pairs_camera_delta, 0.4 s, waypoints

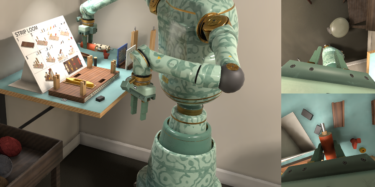R -298 -270 2161, -8 91 41, 51 -31 80, 35. L -8 72 1364, -8 91 41, -62 -36 69, 43. Base. Camera 741, 7 -91 -40

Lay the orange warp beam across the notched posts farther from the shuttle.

R: position x=+68 y=+30 z=-146 rotation rx=+0.4 ry=-6.9 rz=-3.4 grip=-10 | L: position x=+0 y=+0 z=+0 | base forward=+0 left=+0 turn_left=+0.0
